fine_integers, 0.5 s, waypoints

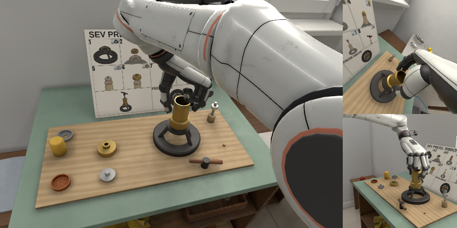R 764 -133 154, -2 0 -100, -12 -99 0, 59, tips 21 26 176, 34 106 178, 9 106 178, -14 57 93, -30 56 84. Camera 343 163 559, 64 -40 -65, -46 -88 10
76356,-13333,15400,-31341,1946,256,5856,2114,2641,17637,3391,10610,17805,900,10644,17778,-1378,5732,9318,-3039,5620,8366

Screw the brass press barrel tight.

76319,-13376,15512,-29986,-9329,166,5833,2081,2645,17638,3380,10674,17778,901,10693,17799,-1381,5739,9335,-3033,5511,8490
